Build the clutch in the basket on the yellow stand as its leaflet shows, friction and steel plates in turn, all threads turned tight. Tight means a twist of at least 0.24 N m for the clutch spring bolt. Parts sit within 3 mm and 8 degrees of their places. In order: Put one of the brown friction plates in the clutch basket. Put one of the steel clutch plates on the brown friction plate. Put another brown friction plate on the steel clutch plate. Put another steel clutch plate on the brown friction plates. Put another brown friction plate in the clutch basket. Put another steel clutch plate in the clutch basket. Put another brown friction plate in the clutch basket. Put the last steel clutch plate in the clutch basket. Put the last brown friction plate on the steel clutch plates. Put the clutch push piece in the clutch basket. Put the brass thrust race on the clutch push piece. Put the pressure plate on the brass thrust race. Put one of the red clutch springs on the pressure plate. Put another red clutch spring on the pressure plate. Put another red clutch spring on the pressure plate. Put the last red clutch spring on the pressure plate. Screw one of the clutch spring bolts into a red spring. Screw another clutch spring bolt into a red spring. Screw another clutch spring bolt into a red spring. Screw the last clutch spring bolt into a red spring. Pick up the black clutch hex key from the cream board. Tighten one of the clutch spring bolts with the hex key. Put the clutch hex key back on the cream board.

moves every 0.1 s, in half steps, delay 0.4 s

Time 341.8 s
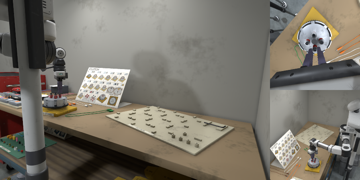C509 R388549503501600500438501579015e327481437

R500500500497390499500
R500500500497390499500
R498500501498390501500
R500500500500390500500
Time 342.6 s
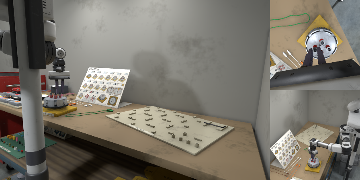C509 R388549503501600500426501433015e328474437

R500500500498398501500
R500500500500434500500
hold
hold
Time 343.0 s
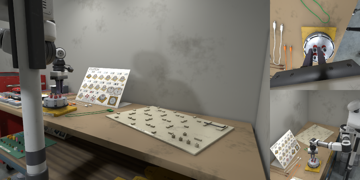C509 R388549503501600501499501400015e330470437

R500500500500500500484
hold
hold
hold
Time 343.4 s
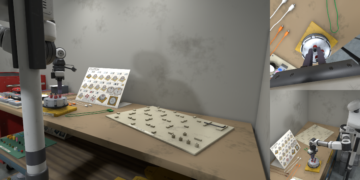C509 R388549503501600501546500411015e331467437

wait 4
R500500500500508500500
R500500500500546500500
R500500500500588500500
R500500500500608500500
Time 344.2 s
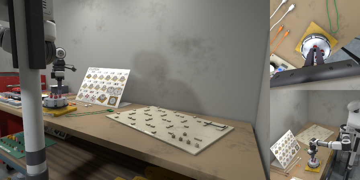C509 R388549503501600501546500411009e331467437

R500500500502610499500e494526500
R500500500502610499500
R500500500502610499500
R502500499502610499500
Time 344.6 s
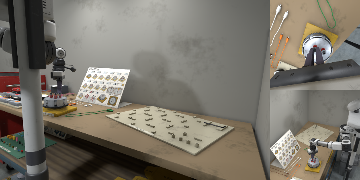C509 R388549503501600501514500401008e330469437

R502500499502610499500
R502500499502612499500e496524499
R502500499501612497500
R502500499501610497500
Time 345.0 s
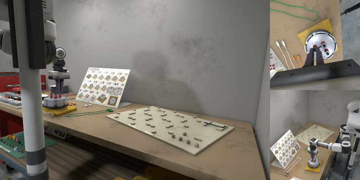C509 R388549503501600500445501416008e329473437

R502500499502610499500
R502500499502610499500
R502500499499610498500
R502500499499612498500
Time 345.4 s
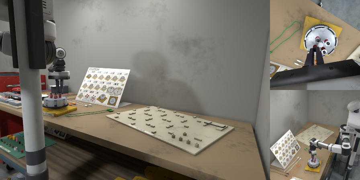C509 R388549503501600501400501494008e328477437

R503500501500612500500
R503500501502610499500
R503500501501610497500e498520501
R502500499499610498500
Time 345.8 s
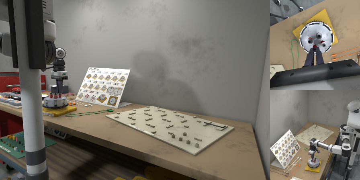C509 R388549503501600501428500569008e327480437

R502500499500610500500
R502498499502610499500
R503498501502612499500
R502498499500612500500
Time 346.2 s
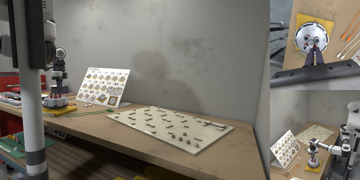C509 R388549503501600500502500600008e327483437

R502498499500610500500
R502498499501610497500
R502498499501610497500e500514500
R503498501502610499500
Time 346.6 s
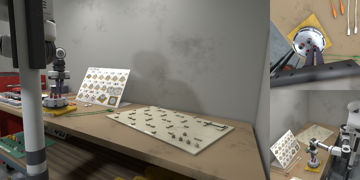C509 R388549503501600500575499566008e327485437

R503498501502604499510
R503500501500566500507
R503500501500524500500
hold
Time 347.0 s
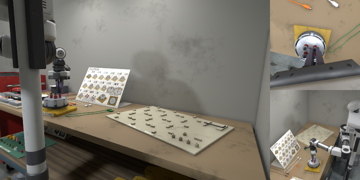C509 R388549503501600500599499490008e326487437

hold
hold
hold
hold
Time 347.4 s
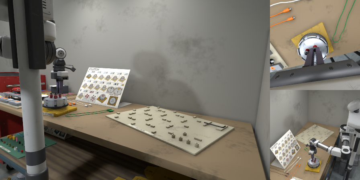C509 R388549503500600500582500443008e327488437

hold
R499500498500454500500
R499500498500408500500
R500500500500390500500e500500500
R500500500498390501500
R500500500497390499500
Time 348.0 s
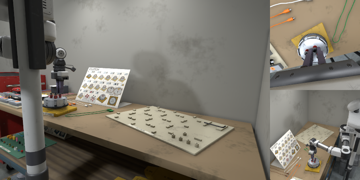C509 R388549503501600500582500443015e327488437

R500500500499390498500
R498500501500388500500
R500500500498388501500
R500500500498390501500
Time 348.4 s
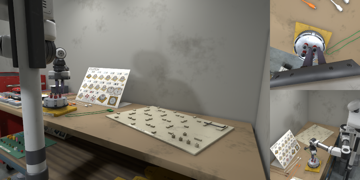C509 R388549503501600500597499524015e327487437

R500500500500390500500
R500500500500390500500
R500500500498390501500
R500500500497390499500
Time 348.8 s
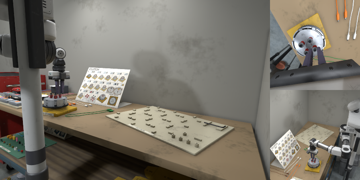C509 R388549503501600500556499583015e327485437

R500500500500388500500e502494499
R500500500500388500500
R500498500500390500500
R500498500498390501500
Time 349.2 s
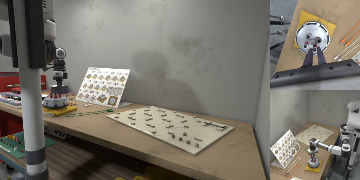C509 R388549503501600500477500597015e327482437

R500500500498390501500
R500500500500390500500
R500500500500390500500
R500500500500388500500e503490501
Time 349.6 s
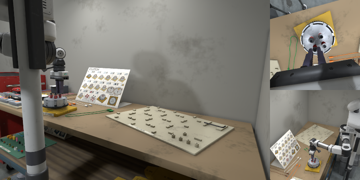C509 R388549503501600501408501540015e327480437

R498500501498388501500
R500500500498390501500
R500500500500390500500
R500500500500390500500
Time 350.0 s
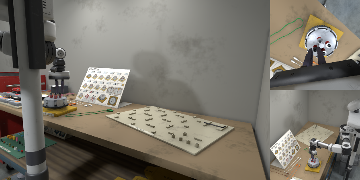C509 R388549503501600501409501459015e328476437

R499500498497390499500
R500500500497390499500
R500500500500396500500e504486501
R500500500500434500500
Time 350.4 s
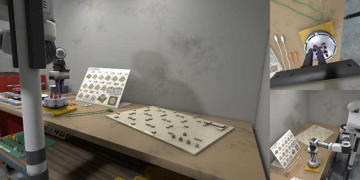C509 R388549503501600501459501409015e329473437

hold
hold
R500500500500500500485
hold
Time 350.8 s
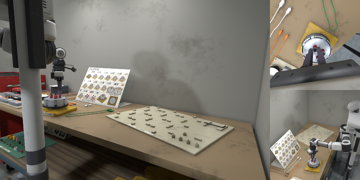C509 R388549503501600501537500407015e330469437

hold
hold
hold
hold
R500500500500508500500
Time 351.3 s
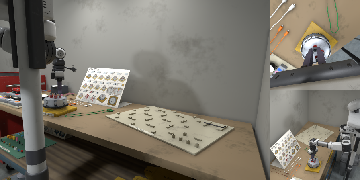C509 R388549503501600501547500412011e330469437

R500500500500546500500
R500500500501588502500
R500500500503606501500
R500500500502610499500
R500500500500610500500e493524498
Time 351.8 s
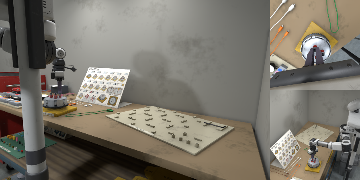C509 R388549503501600501546500411007e330469437

R502500499500610500500
R502500499502610499500
R502500499502612499500
R502500499502612499500
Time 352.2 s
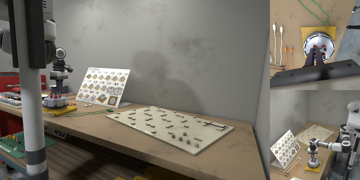C509 R388549503501600501474501403007e329472437

R502500499502610499500
R502500499499610498500
R502500499499612498500e496522499
R502500499502612499500
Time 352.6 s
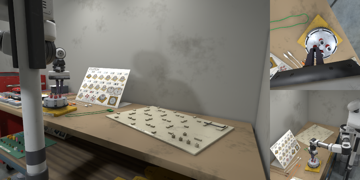C509 R388549503501600501417501444007e328476437

R502500499502610499500
R502500499499610498500
R502500499499610498500
R502500499502610499500
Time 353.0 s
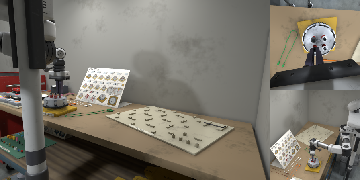C509 R388549503501600500406501534007e327480437

R502500499502610499500
R502500499500612500500
R502500499500612500500e499518503
R502500499499610498500
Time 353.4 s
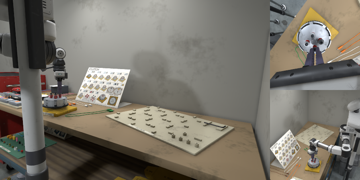C509 R388549503501600500461500592007e327482437

R502500499499610498500
R503500501502610499500
R503500501502610499500
R502500499502612499500
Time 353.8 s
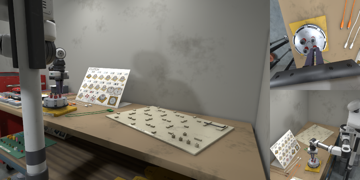C509 R388549503501600500542499591007e327485437

R502498499502612499500
R503498501502610499500
R503498501500602500510e498514501
R503500501500564500508
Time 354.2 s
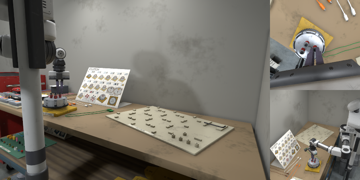C509 R388550503501600500591499541007e327487437

R503500501499524498500
hold
hold
hold
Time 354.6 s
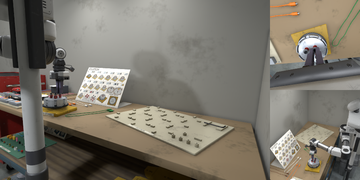C509 R388550503500600500588500453007e326488437

hold
hold
R500500500500454500500
R499500498500408500500
R499500498500390500500
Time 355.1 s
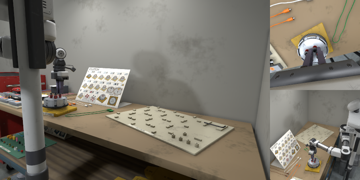C509 R388550503501600500583499444015e326489437

R500500500498390501500
R500500500498390501500
R500500500498390501500
R500500500500390500500
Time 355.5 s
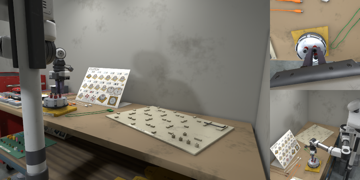C509 R388550503501600500599499484015e326488437

R500500500500390500500
R500500500500388500500
R500500500498388501500
R500500500497390499500e499496498
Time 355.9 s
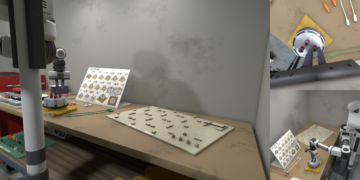C509 R388550503501600500579499562015e327486437

R500500500499390498500
R500500500500390500500
R500500500498390501500
R500500500498390501500
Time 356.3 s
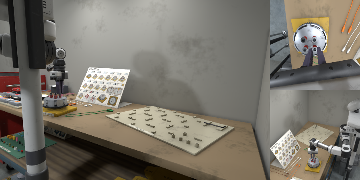C509 R388550503501600500518500598015e327484437

R498500501498388501500e499494498
R500500500500388500500
R500500500500390500500
R500500500498390501500
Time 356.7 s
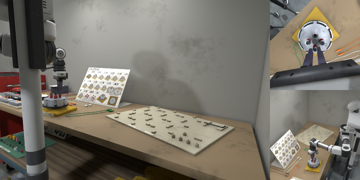C509 R388550503502600500432501573015e327482437

R500500500498390501500
R500500500500390500500
R500500500500390500500
R500500500498390501500
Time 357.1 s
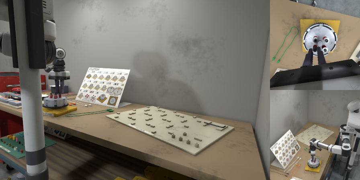C509 R388550503501600501400501499015e327480437

R500500500498390501500e503488501
R500500500500388500500
R500500500500388500500
R500500500498390501500
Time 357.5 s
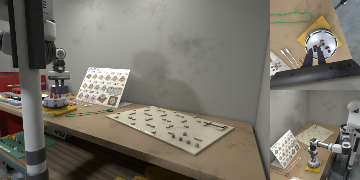C509 R388550503501600501426502433015e328476437

R500500500497398499500
R500498500500436500500
R500500500500476500500
R500500500
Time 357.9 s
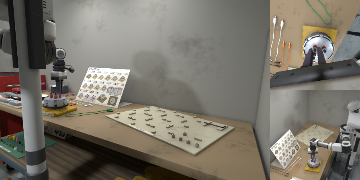C509 R388550503501600501499501400015e329472437

R500500500500500500484
hold
hold
hold
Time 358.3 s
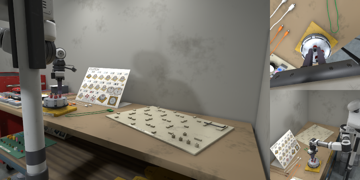C509 R388550503501600501547500412015e330469437

hold
hold
R500500500500508500500
R500500500500546500500
R500500500500588500500e494524500
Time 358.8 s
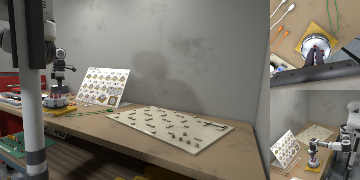C509 R388550503501600501547500412008e330469437

R500500500500606500500
R500500500502610499500
R500500500502610499500
R500500500502610499500
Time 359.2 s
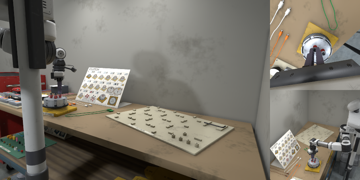C509 R388550503501600501525501403008e330470437

R500500500502612499500
R500500500502612499500
R501500502502610499500e496522499
R503500501502610499500
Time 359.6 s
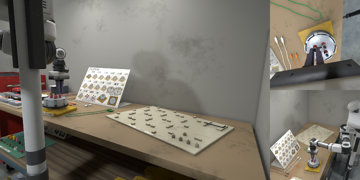C509 R388550503501600501446501416008e328474437

R503500501502610499500
R503500501501610497500
R503500501501610497500
R503500501502612499500
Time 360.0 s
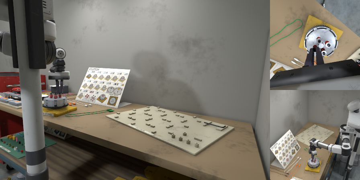C509 R388550503501600501404501473008e328478437

R503500501502612499500
R503500501501610497500e497516499
R503500501499610498500
R503500501502610499500
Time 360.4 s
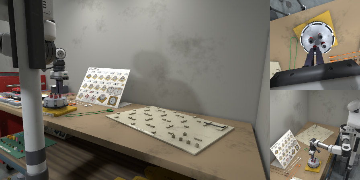C509 R388550503501600501420501561008e327481437

R503500501502612499500
R503500501500612500500e499514503
R502500499500610500500
R502500499501610497500
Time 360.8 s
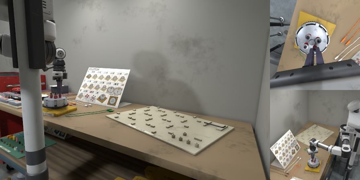C509 R388550503501600500491500600008e327483437

R502500499501610497500
R502500499500610500500
R502500499500612500500
R502500499502612499500
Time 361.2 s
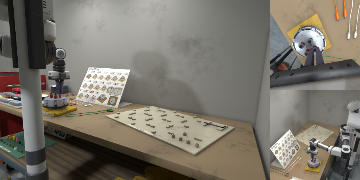C509 R388550503501600500567499574008e327486437

R502500499502610499500e500512500
R502500499500602500510
R502500499500566500507
hold
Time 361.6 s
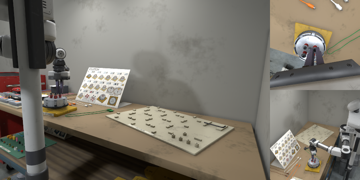C509 R388550503500600500600500500008e327487437

hold
hold
hold
hold
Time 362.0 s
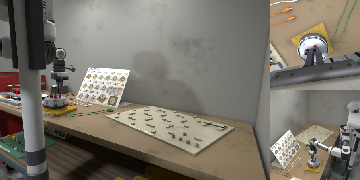C509 R388550503500600501583500444008e326488437

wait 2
R500500500499458498500
R500500500499416498500
R500500500498400501500
R500500500498400501500
R500500500498400501500e501502502
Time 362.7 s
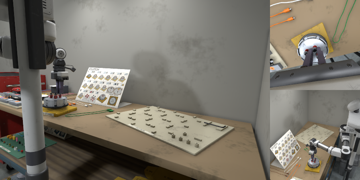C509 R388550503500600501583500444015e326489437

R498500501500400500500
R501500502500400500500
R500500500498398501500
R500500500498398501500
